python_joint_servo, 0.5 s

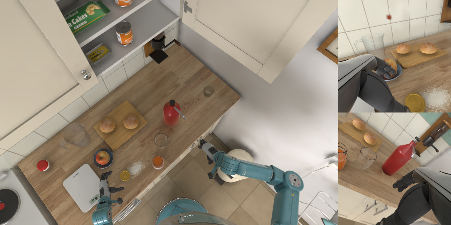R joints 65 31 -71 120 -137 80 -127, 425 -35 1108, -1 4 -100, 87 49 1, 82, tips 15 -1 125, 21 95 127, 4 96 125. L joints -36 12 42 133 45 -56 32, 286 424 1020, 42 -37 -83, -72 -69 -6, 89, tips 15 5 125, 21 -99 125, 4 -98 125. Torso joints 455. Camera 181 155 2279, 37 0 -93, 3 -100 1
right.servo_j([1.135, 0.539, -1.235, 2.090, -2.391, 1.399, -2.224])
right.gripper.move(0.082)
right.move_thumb(0.015, -0.001, 0.125)
right.move_index(0.021, 0.095, 0.127)
right.move_middle(0.004, 0.096, 0.125)
left.servo_j([-0.636, 0.211, 0.739, 2.330, 0.786, -0.970, 0.560])
left.gripper.move(0.089)
left.move_thumb(0.015, 0.005, 0.125)
left.move_index(0.021, -0.099, 0.125)
left.move_middle(0.004, -0.098, 0.125)
torso.move(0.455)

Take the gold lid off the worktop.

right.servo_j([1.133, 0.519, -1.266, 2.071, -2.419, 1.410, -2.235])
right.gripper.move(0.079)
right.move_thumb(0.015, 0.004, 0.125)
right.move_index(0.021, 0.099, 0.125)
right.move_middle(0.004, 0.094, 0.125)
left.servo_j([-0.678, 0.207, 0.670, 2.307, 0.708, -0.856, 0.562])
left.move_index(0.021, -0.099, 0.126)
